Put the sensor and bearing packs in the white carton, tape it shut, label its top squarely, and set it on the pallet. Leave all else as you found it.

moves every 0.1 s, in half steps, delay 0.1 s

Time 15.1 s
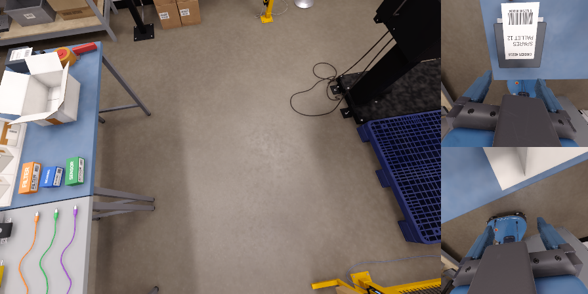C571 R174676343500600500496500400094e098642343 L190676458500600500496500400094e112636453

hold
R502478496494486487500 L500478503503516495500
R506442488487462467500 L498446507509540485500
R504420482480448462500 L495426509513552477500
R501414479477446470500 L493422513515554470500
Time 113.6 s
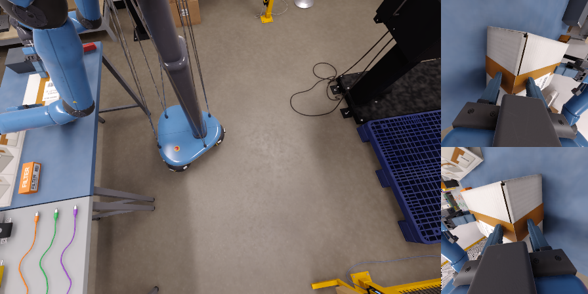C571 R272686413511572432489569572054e346642458 L281686362489573568488431572054e365643344

R505478483 L501480517
R505464483 L500464516
R505452483 L500452516
R505446483 L501446517
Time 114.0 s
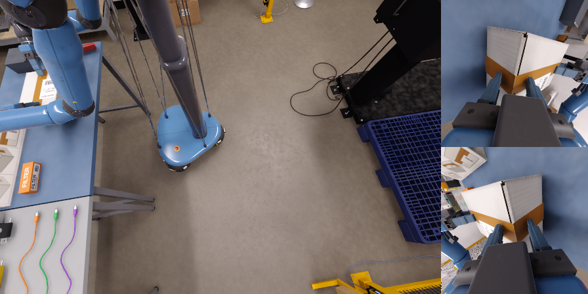C571 R272680413510573432490569572054e346642458 L281680362489573568488431572054e364643344

R503444485 L501444517
R503456485 L500456516
R503478485 L498478517
hold
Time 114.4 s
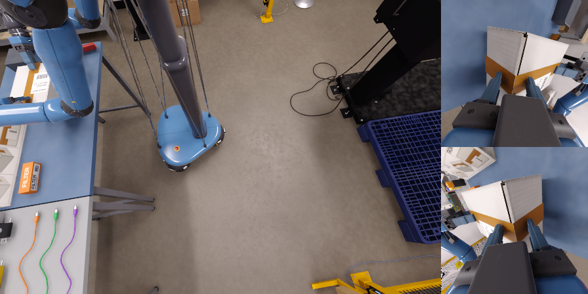C571 R272672413510572432490569572054e345642458 L281672362489573568488431572054e364642343

hold
R505496483
B498501503
B492506513
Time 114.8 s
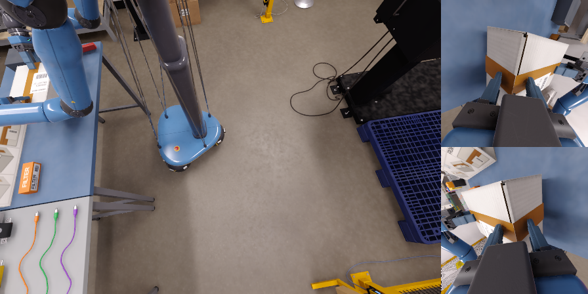C571 R272672413511572432490569572054e345642458 L281672361489573568487431572054e364642343

B484512527
L506494511507502502500 B476518540
B470523551
B464526560
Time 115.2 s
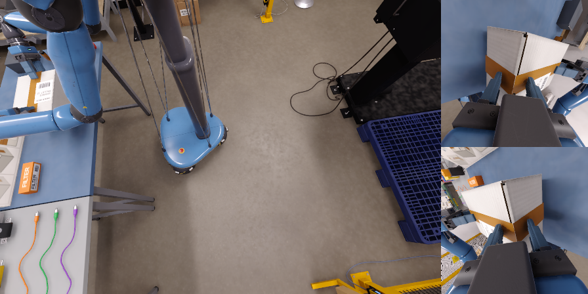C571 R286672386520572434480569569054e351642444 L302672337480573565478431569054e383642332

B460528566
B458529570
B459529569
B461528566
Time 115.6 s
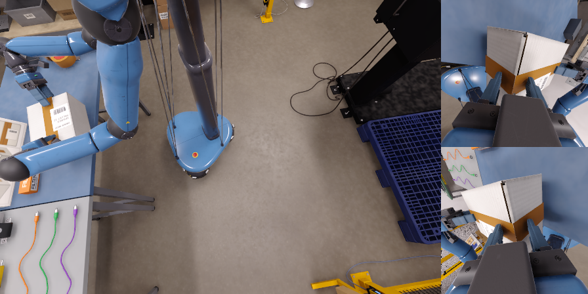C571 R312672354532573439467569564054e366642421 L337672308467573560465431564054e421642318

B464525560
B470522552
B477517540
B485512527
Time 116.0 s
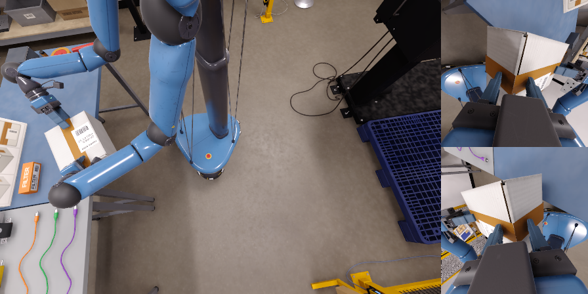C571 R340671330542573446456569558054e380642406 L373671289457572554455431557054e451642313

B493506513
B498504508
B497509514
B493519526
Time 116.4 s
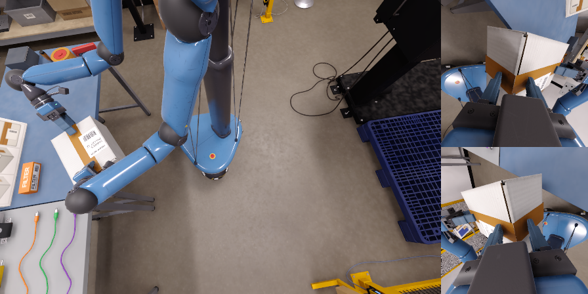C571 R343672326544572447455569556054e384642401 L377672286456573552453432556054e458642312

B490527539
B487534549
B484540557
B482543563
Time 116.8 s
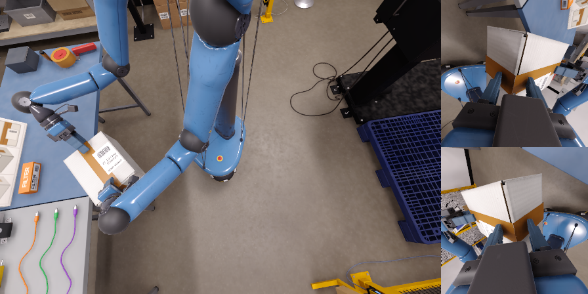C571 R370672300551572454447569549054e398642382 L409672266449573546445431548054e484642304

B482544566
B482544567
L487496515 B483542564
B484539560
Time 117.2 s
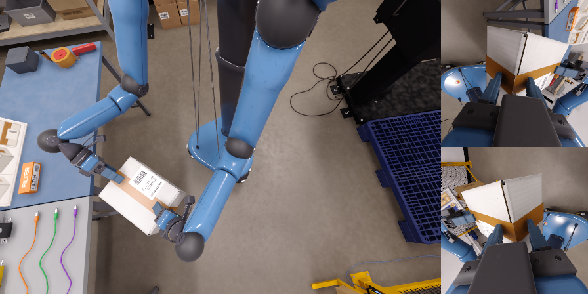C571 R410672273560572465438569537054e421642358 L455672248440573534437431536054e521642301

R516494495 B486535553
B489529543
B492522532
B495513520
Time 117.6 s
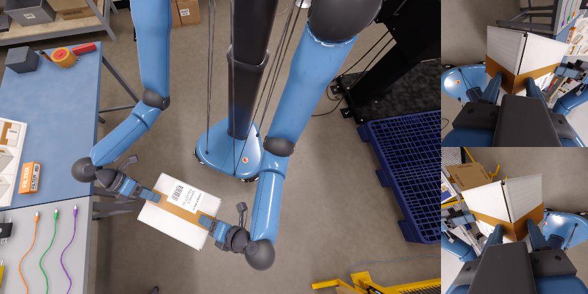C571 R441671260563573474433568528054e439642346 L490672241436572526433431527054e547642302

hold
hold
hold
hold
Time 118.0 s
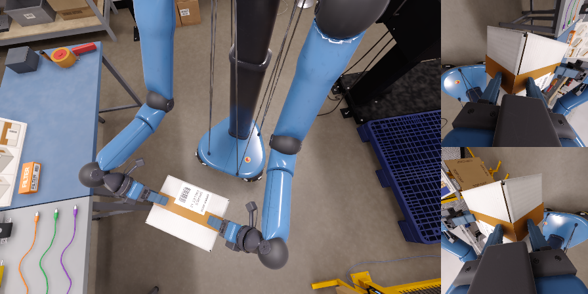C571 R442672260564572475433569527054e441642345 L491672241436573525432431526054e549642303

hold
hold
hold
hold
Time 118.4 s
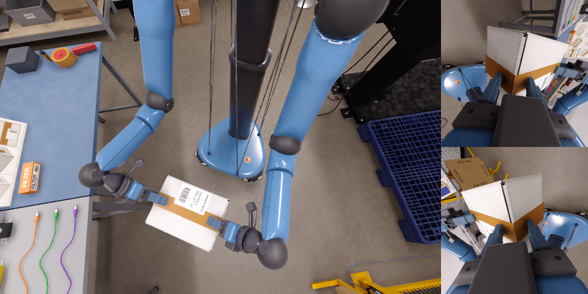C571 R443671259564573475433569527054e441642345 L492672241436572525432431526054e549642303

hold
R512498496 B500501501
B501506509
R519496495 B503515521
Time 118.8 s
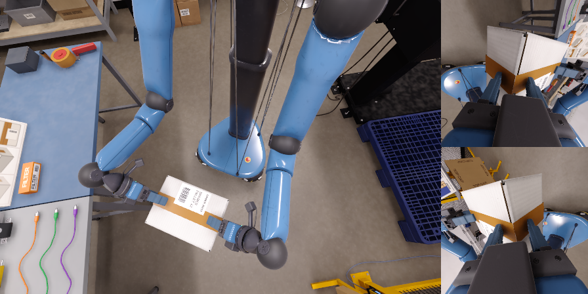C571 R444672259565572475433569526054e442642344 L493672241436573524431432525054e551642303

B505525535
B506534547
B507542557
B508547564
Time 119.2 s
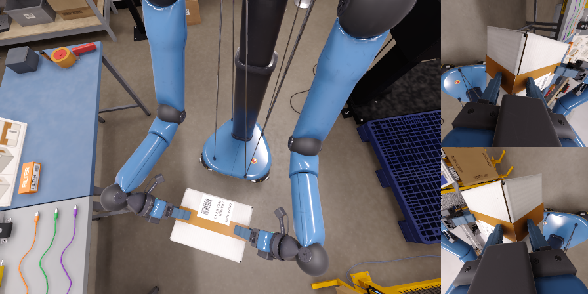C571 R481672239568572486429569515054e460642326 L532672230433573513428431513054e574642301

B508550569
B508551571
B507550570
B507547566
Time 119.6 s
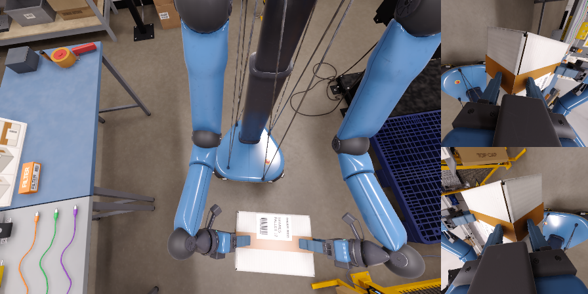C571 R527672225569572500428569501054e494642305 L578672226431573500427431500054e610642305

B507542559
B506535549
B505526537
B503517524
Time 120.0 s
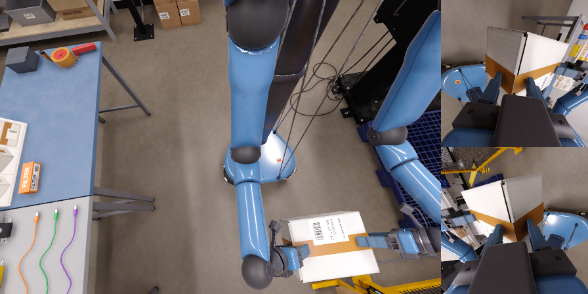C571 R566672221568573510428568490054e520642294 L617672229432572489429431488054e634642312

B502508512
B503504508
B508508516
B514516529
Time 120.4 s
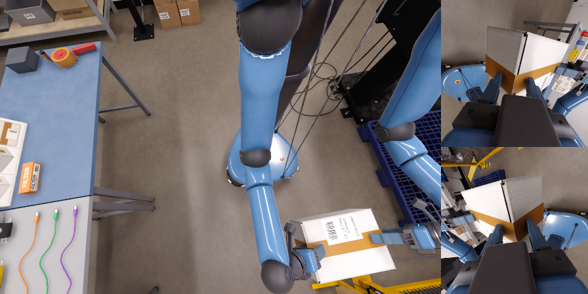C571 R575671220568572514430570486054e526642291 L626671231434573485428432485054e640642314

B519524541
B523530551
B526535559
B528537564
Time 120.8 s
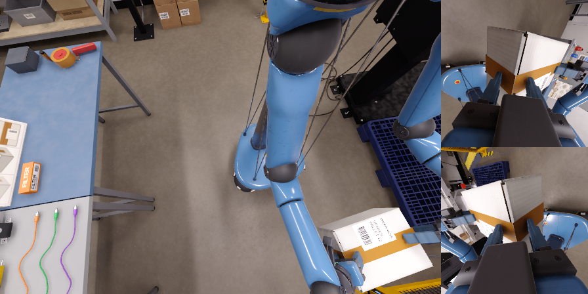C571 R611672215565572524432569476054e552642278 L659672233435573476432431474054e661642318

B529538567
B529538568
B527536565
B525533559
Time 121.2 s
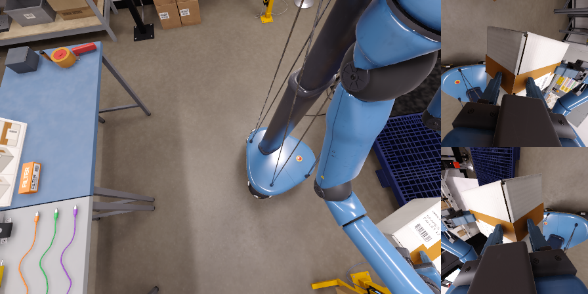C571 R659672218559572536438569463054e589642267 L703672245442573464439431461054e688642329

B523529552
R510494513 B519524543
B514517531
B508510518
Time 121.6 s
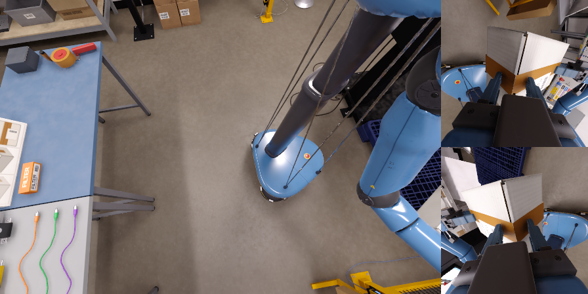C571 R691672225553573544443569454054e614642265 L731672259447572456445431453054e703642339

hold
hold
hold
hold
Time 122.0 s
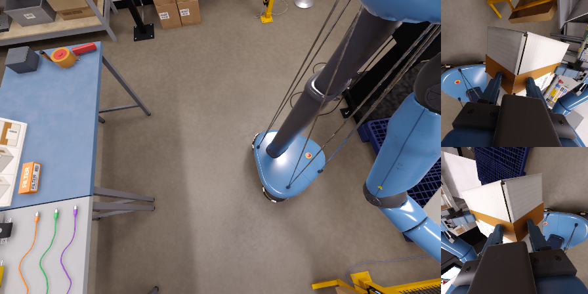C571 R692671226553572544444569454054e616642265 L731671260448573455445431453054e704642340

hold
hold
hold
hold
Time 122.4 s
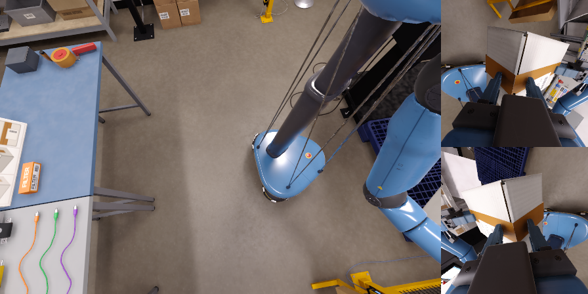C571 R693672226552573544444569454054e616642265 L732672260448573455445431453054e705642340

hold
B501500501
B503501505
R514498512 B507503511
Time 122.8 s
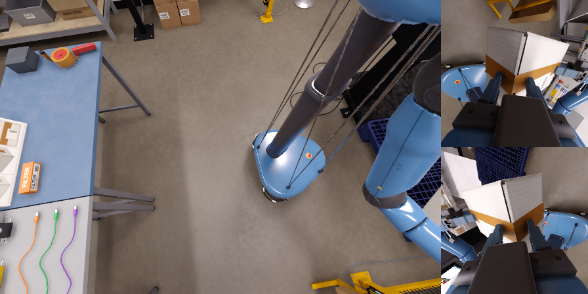C571 R693671226553572545445569453054e617642264 L732671260448573455445431452054e705642340

B512505517
B517506523
B521507530
B524509535
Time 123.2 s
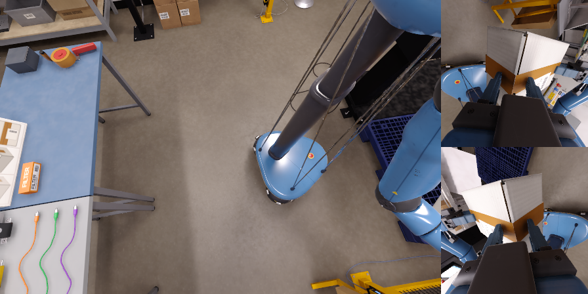C571 R708671228549572548448569450054e630642260 L745672265452573451449431448054e712642342

B526510539
B528511542
B530512545
B532513547
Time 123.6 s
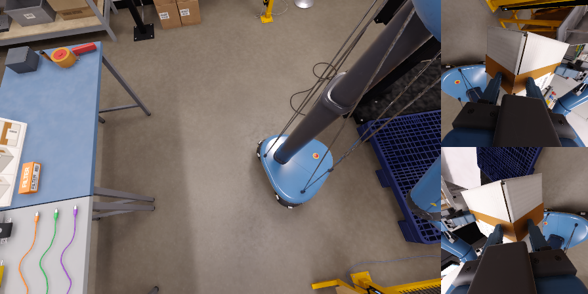C571 R735672234542572554455569443054e653642256 L767672275458573446456431442054e724642348

B533513547
B532513547
B531512546
B529511543
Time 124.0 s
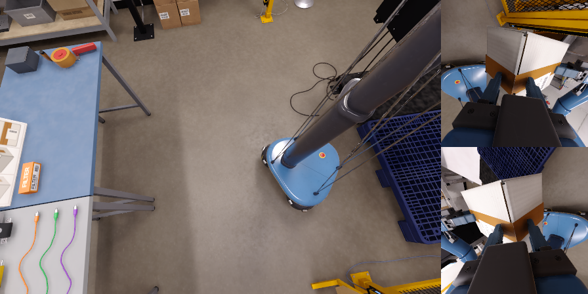C571 R765672245534572560464569437054e680642255 L790672290466573440465431436054e737642356

B527510540
B524509536
B521508531
B517507525
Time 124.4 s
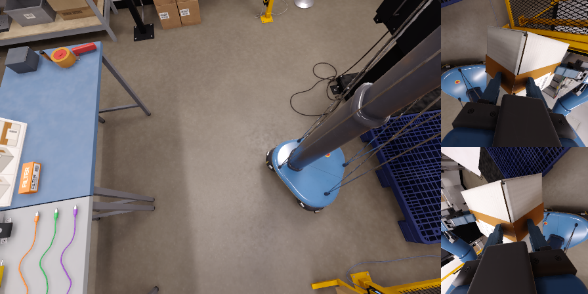C571 R786672257527572563471569434054e700642257 L806672304474573437472431433054e745642364

B513505519
B509503513
B504501506
B502500503
